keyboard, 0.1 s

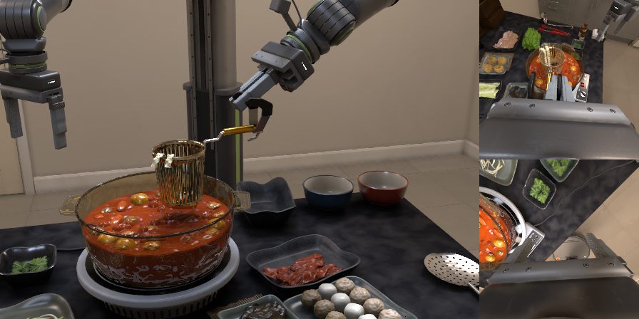R -371 319 992, 0 100 0, -84 0 54, 110. L -2 240 923, -74 57 -35, -43 0 90, 8. Camera 546, 0 35 94, 100 1 0

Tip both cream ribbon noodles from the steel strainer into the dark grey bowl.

L> d1 r5 x8
